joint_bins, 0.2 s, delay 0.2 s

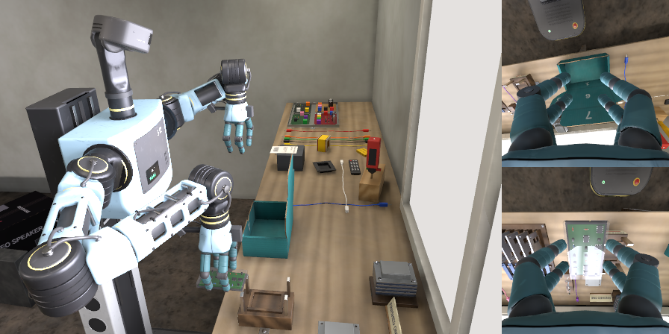R joints 68 76 -63 136 90 -97 -31, 342 -253 193, 0 -1 -100, 0 100 -1, 53, tips 19 -33 131, 19 36 131, -19 35 131, -19 -34 131. L joints 99 61 -67 135 115 -108 -22, 307 188 316, 0 0 -100, 18 98 0, 40, tips 19 28 131, 19 -28 131, -19 -28 131, -19 28 131. Torso joints 650. Base. Camera 559 -943 776, -17 89 -42, 98 16 -6

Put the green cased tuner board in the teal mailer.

128 128 128 128 128 128 128 87 128 128 128 128 128 128 128 128 128 128 128 128 128 128 128 128 128 128 128 93 128 128 128 128 128 128 128 128 128 128 128 128 128 105 164 128
